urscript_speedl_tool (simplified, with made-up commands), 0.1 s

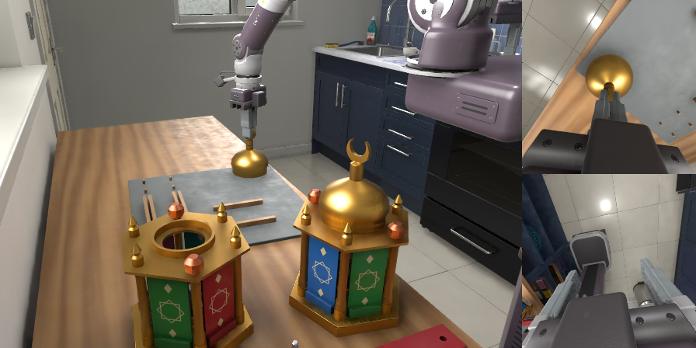R 602 136 1120, 0 100 0, 93 0 38, 94. L -33 341 1101, 0 100 0, -63 0 -78, 5. Base. Camera 464, 0 39 92, 100 0 0

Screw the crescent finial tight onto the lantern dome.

right: speedl(in_tool([0.000, 0.000, 0.000, 0.00, 0.00, 0.00]), a=5)
right: rq_move(0)
left: speedl(in_tool([-0.003, -0.002, 0.001, 0.00, 0.00, 0.00]), a=5)
left: rq_move(132)
set_base([0.000, 0.000, 0.00])
